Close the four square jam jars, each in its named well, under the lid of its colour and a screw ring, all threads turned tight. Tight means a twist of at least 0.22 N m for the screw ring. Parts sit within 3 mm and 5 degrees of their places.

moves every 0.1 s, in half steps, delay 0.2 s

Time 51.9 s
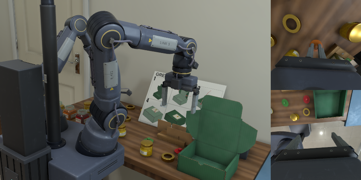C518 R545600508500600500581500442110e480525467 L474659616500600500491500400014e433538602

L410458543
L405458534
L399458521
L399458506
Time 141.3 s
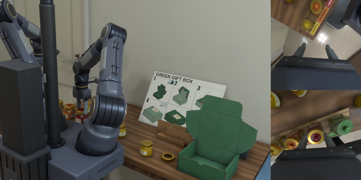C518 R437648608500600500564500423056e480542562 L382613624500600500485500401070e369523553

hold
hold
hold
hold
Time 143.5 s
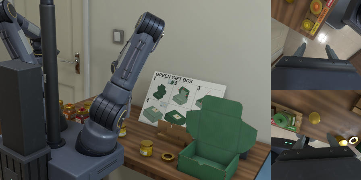C518 R489638572500600500599500488075e515528521 L382613624500600500485500401070e369523553

R587514438499464498500
R589514438499464498500
R589514438502464499500
R587516438502464499500
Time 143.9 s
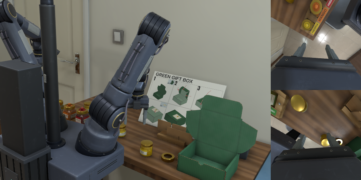C518 R508641559499600500599501514075e518527506 L382612624500600500485500401070e369523553

R587518438499464498500
R586524441499464498500
R583532444499466498500
R576548447502466499500
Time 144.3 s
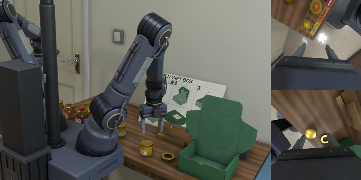C518 R527645546499600500592501539075e518527497 L382612624500600500485500401070e369523553

R563558456502466499500
R539556472499474498500
R516540488499484498500
R503522497
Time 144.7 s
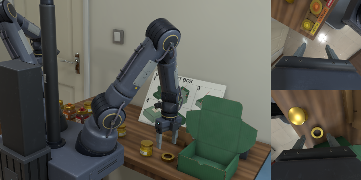C518 R542656536499600500580500560075e525531495 L382612624500600500485500401070e369523553

R500506500502498499500
hold
hold
R499498498
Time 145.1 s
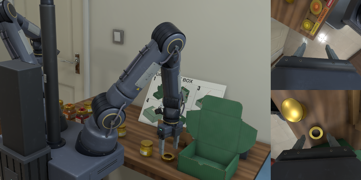C518 R543660535500600500577500564075e530534498 L382612624500600500485500401070e369523553

hold
R499502498
R500510500
R500524500e525516510
R500536500e533524517
R500540500
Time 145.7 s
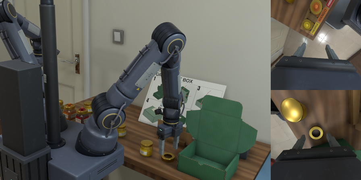C518 R543661535500600500577500564075e530534498 L382612624500600500485500401070e369523553

R500530500
R499516498
hold
hold
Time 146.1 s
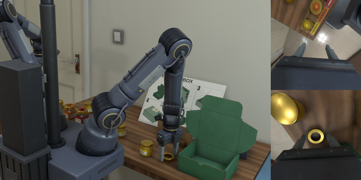C518 R543668535500600500577500564075e536539502 L382612624500600500485500401070e369523553

hold
R500498500500500500469
hold
hold
R499500498
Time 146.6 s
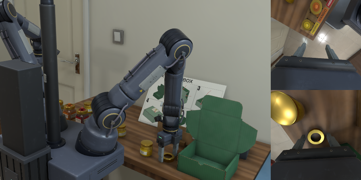C518 R543669535500600500577500564075e537539503 L382612624500600500485500401070e369523553

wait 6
R497500500
hold
hold
hold
R498484501500498500500
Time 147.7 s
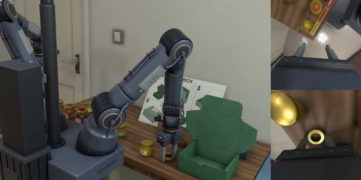C518 R543669535500600500577500564057e537539503 L382612624500600500485500401070e369523553

R497466503500492500500
R490438506500470500500
R476418512500446500500
R458416525500430500500
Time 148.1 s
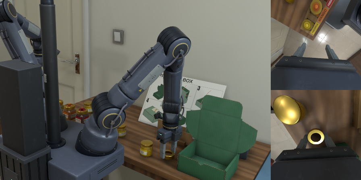C518 R543664536500600500573500568057e535538501 L382612624500600500485500401070e369523553

R441426538500424500500
R426440549500424500500
R418456552501424502500
R415470555500424503500
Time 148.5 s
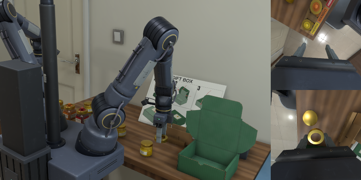C518 R533648542500600500531500595057e523530494 L382612624500600500485500401070e369523553

R412478557500424503500
R412482560500424500500
R414484559500424500500
R414486559501426502500
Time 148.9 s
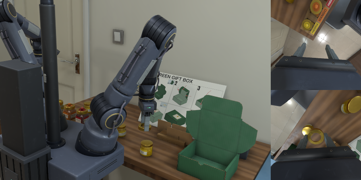C518 R515641555500600500475500597057e522529497 L382612624500600500485500401070e369523553

R411486559501424502500
R411486559501426502500
R412486557501426502500
R411486559501424502500
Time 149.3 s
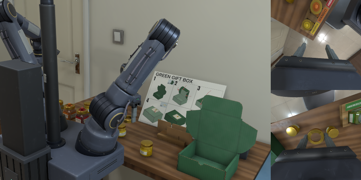C518 R496638567500600499427501568057e527532511 L382612624500600500485500401070e369523553

R411486559501424502500
R409488557500424500500e490542601
R411490559500424500500
R414496556501428502500
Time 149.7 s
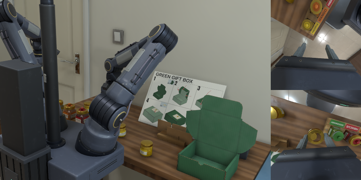C518 R477635580500600500402500519057e528539531 L382613624500600500485500401070e369523553

R418502552501430502500
R442512537503448500500
R467518520503466500500
R487512506501484502500
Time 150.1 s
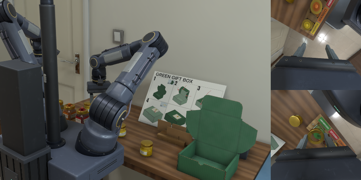C518 R459635592500600499406500467057e522548551 L382613624500600500485500401070e369523553

hold
hold
hold
hold
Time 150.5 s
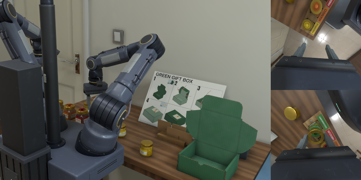C518 R456637594500600500409500458057e520551557 L382613624500600500485500401070e369523553

R502498496
hold
R502498496
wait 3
R500506497
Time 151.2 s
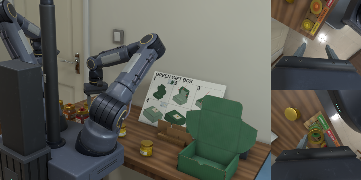C518 R457637594500600500409500458057e520551556 L382613624500600500485500401070e369523553

R500516497
R500522497
R499522498
R500524497
R500524497
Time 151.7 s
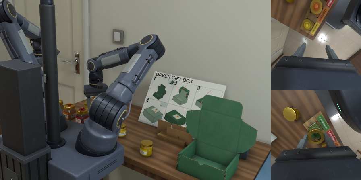C518 R457640594500600500409500458057e520552557 L382613624500600500485500401070e369523553

R502522499
R500518497
R500510497
hold
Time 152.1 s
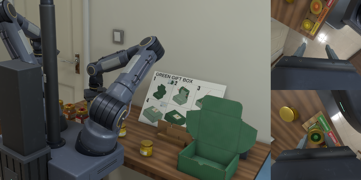C518 R457646594500600500409500458057e519554559 L382613624500600500485500401070e369523553

R500502497
hold
R500502497500506500500
R500502497500542500500
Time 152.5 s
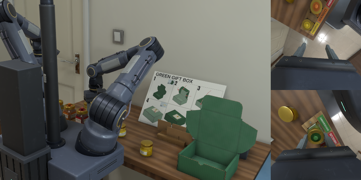C518 R457647594500600500409500458057e519555560 L382613624500600500485500401070e369523553

R500502497500584500500
R500502497500604500500
R500502497500606500500e479476491
R500502497500606500500
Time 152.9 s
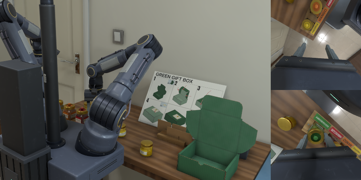C518 R457647594500600500400500497057e517552559 L382613624500600500485500401070e369523553

R500502497500608500500
R500502497500608500500
R500502497500610500500
R500502497500608500500
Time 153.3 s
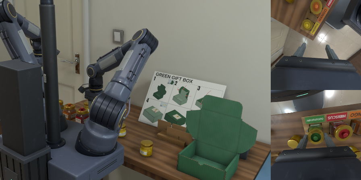C518 R457647594500600500427500568057e512547557 L382613624500600500485500401070e369523553

R500502497500608500500
R500502497500610500500
R500502497500610500500
R502502496500608500500e468482491
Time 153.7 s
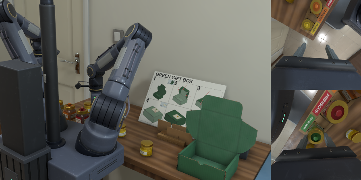C518 R457647594500600500496500600057e505541554 L382613624500600500485500401070e369523553

R502502496500608500500
R502502496499610498500
R502502496499610498500
R502502496500608500500
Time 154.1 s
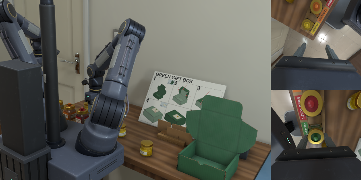C518 R457647594500600500568500574057e499537552 L382613624500600500485500401070e369523553

R502502496500610500500
R500502497500610500500
R499502496500610500500
R499502496500610500500
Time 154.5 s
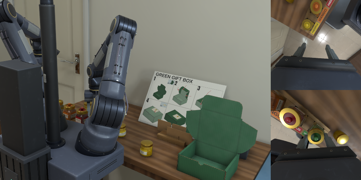C518 R457647594500600500600500505057e490533549 L382613624500600500485500401070e369523553

R499502496500608500500
R500502497500608500500
R500502497500610500500
R500502497500608500500
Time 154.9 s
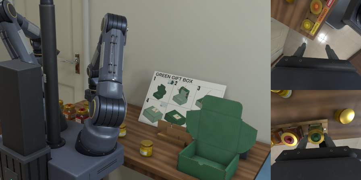C518 R457647594500600500574500432057e481530547 L382613624500600500485500401070e369523553

R500502497500610500500
R500502497500610500500e459500493
R500502497500602500500
R502502499500564500500
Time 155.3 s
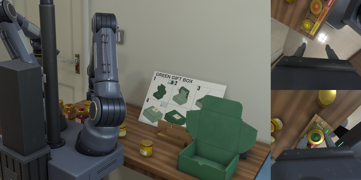C518 R457647594500600500504500400057e472529544 L382613624500600500485500401070e369523553

R502500499500528500500
hold
hold
R500500497500500500510
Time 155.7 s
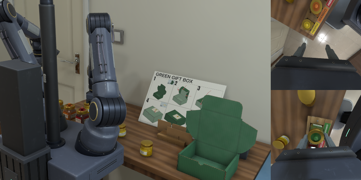C518 R457647594500600500466500406057e467529543 L382613624500600500485500401070e369523553

R500500497500500500508
hold
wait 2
R502500499
R502500499500492500500
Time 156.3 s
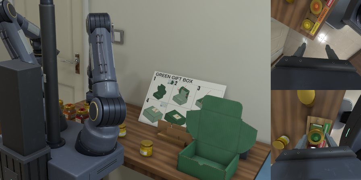C518 R457648594500600500466500406065e466529543 L382613624500600500485500401070e369523553

R500500497500458500500
R500498497500420500500
R503498497500400500500
R502498499500396500500
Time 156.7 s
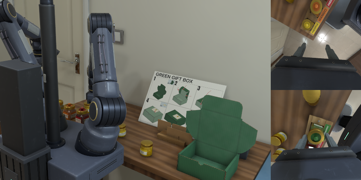C518 R457648594500600500486500401065e468530544 L382613624500600500485500401070e369523553

R500500497500396500500
R500500497500394500500
R502498496500396500500
R500498497498396501500
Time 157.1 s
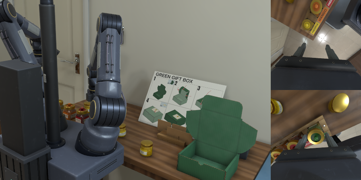C518 R457648594500600500558500419065e477530546 L382613624500600500485500401070e369523553

R500500497498394501500
R502500499500396500500
R502498499501396502500
R500498497501398502500
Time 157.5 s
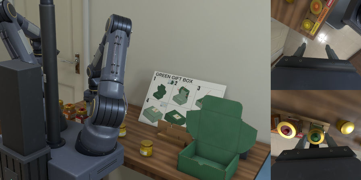C518 R457648594500600500599500483065e485532549 L382613624500600500485500401070e369523553

R500500497500396500500
R500500497500396500500
R502500499500396500500
R500500497500402500500
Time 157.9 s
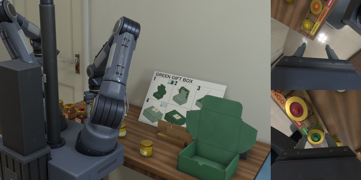C518 R457648594500600500583500556065e494534551 L382613624500600500485500401070e369523553

R500498497500438500500
R500498497
hold
R500500497500500500480
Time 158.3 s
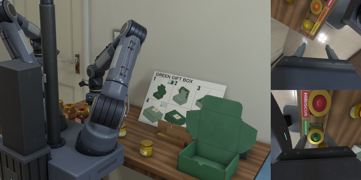C518 R457648594500600500541500591065e500538553 L382613624500600500485500401070e369523553

hold
hold
hold
R500498497501508502500
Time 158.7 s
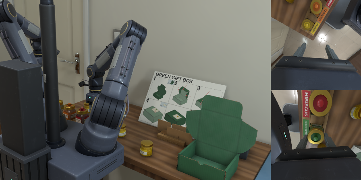C518 R457648594500600499540500592057e500538553 L382613624500600500485500401070e369523553

R500498497500544500500
R500498497500584500500e476488494
R500498497500602500500
R500498497500604500500
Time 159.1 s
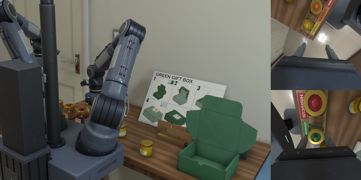C518 R457648594500600500559500580057e499537553 L382613624500600500485500401070e369523553

R500498497502608499500
R500498497502608499500
R502498499500608500500
R502498499500608500500
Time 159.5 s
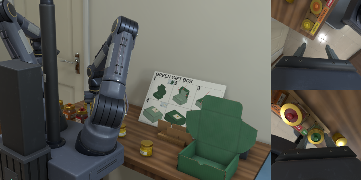C518 R457648594500600500599500517057e492534551 L382613624500600500485500401070e369523553

R502498499500606497500
R502498499500608497500
R503498497500606500500
R503498497500600500500
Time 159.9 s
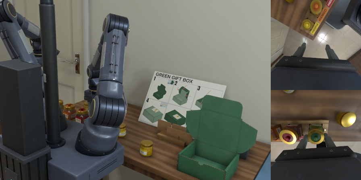C518 R456648594500600500581500441057e483531548 L382613624500600500485500401070e369523553

R502498496500572497500
R502498496500542497500
R502498496499526498500
R502498496499524498500
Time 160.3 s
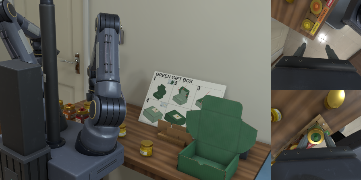C518 R457648594500600500531500405057e475530546 L382613624500600500485500401070e369523553

R502498496499524498500
R502498496499524498500
R502498496500524500500
R500498497500500500500
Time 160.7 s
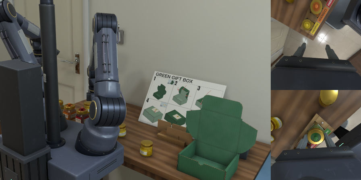C518 R457648594500600500515500401057e472530545 L382613624500600500485500401070e369523553

hold
R502498499500494500500
hold
hold
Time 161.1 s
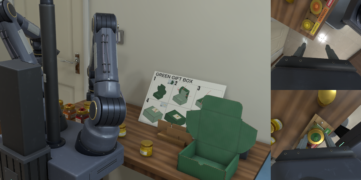C518 R457648594500600500513500401057e472530545 L382613624500600500485500401070e369523553

R500498497500494500500
R500498497500490500500
hold
R500498497500496500513
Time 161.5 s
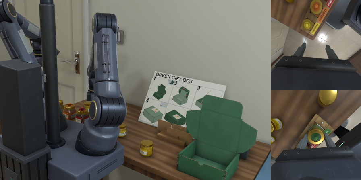C518 R457648594500600500516500401057e472530545 L382613624500600500485500401070e369523553

hold
hold
hold
hold
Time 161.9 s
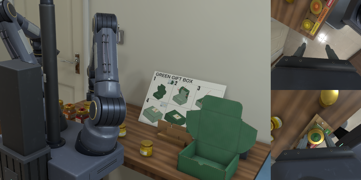C518 R457648594500600500518500402057e472530545 L382613624500600500485500401070e369523553

hold
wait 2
R500486497
R500468497
R500438497
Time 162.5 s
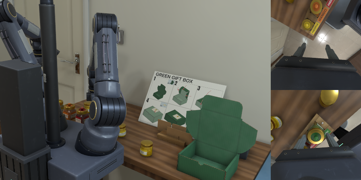C518 R457648594500600500518500402070e472530545 L382613624500600500485500401070e369523553

R502416499
R502406499
R500410497
R500430497
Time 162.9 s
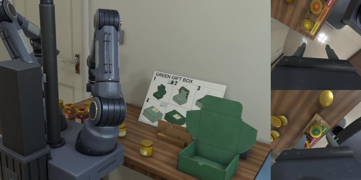C518 R457634594500600500518500402070e475525538 L382613624500600500485500401070e369523553

R500454497
R502478499
hold
hold
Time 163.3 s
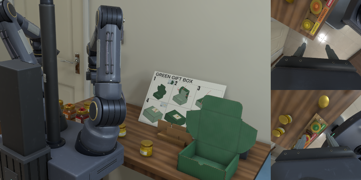C518 R456621594500600500518500402070e478522530 L382613624500600500485500401070e369523553

hold
hold
hold
hold
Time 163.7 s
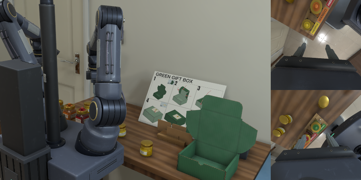C518 R457621594500600500518500402070e478522530 L382613624500600500485500401070e369523553

hold
hold
hold
